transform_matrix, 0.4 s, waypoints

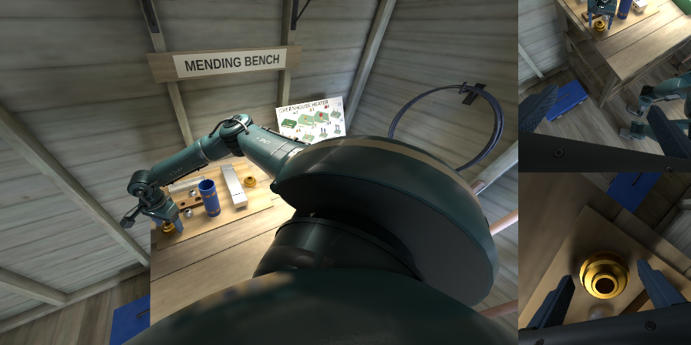R 523 -181 35, 0 0 -100, 96 28 0, 77. L 377 246 345, 16 -67 -73, -98 -20 -2, 110. Base. Head -57 41. Camera 75 -71 578, 41 -63 -66, -84 -54 0
right matrix: -0.276 0.961 -0.001 0.523 0.961 0.276 -0.003 -0.181 -0.003 -0.002 -1.000 0.035; gripper: 0.077
left matrix: 0.131 -0.979 0.156 0.377 -0.716 -0.202 -0.669 0.246 0.686 -0.024 -0.727 0.345; gripper: 0.110
base: 0.000 0.000 0.000
head: -0.997 0.720

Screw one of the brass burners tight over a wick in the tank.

right matrix: -0.274 0.962 -0.001 0.523 0.962 0.274 -0.007 -0.180 -0.006 -0.003 -1.000 0.030; gripper: 0.047
left matrix: 0.132 -0.979 0.155 0.377 -0.714 -0.202 -0.670 0.245 0.687 -0.022 -0.726 0.345
base: 0.000 -0.001 0.000
